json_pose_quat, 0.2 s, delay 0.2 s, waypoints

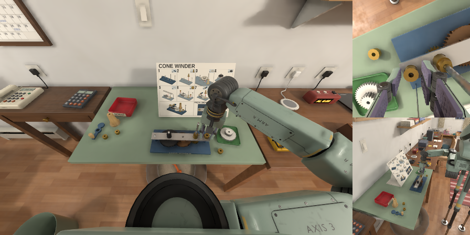R 536 -139 80, 0 -1 -100, 38 93 -1, 33. Base. Head 1 49. Camera 234 1 543, 66 1 -75, 1 -100 0
{"arm": {"position": [0.536, -0.139, 0.080], "rotation": [0.000, -0.193, -0.981, 0.004], "gripper": 0.033}, "base": [0.000, 0.000, 0.000], "head": [0.015, 0.854]}

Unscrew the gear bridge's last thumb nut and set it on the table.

{"arm": {"rotation": [-0.002, -0.625, -0.781, 0.000]}, "head": [0.013, 0.854]}
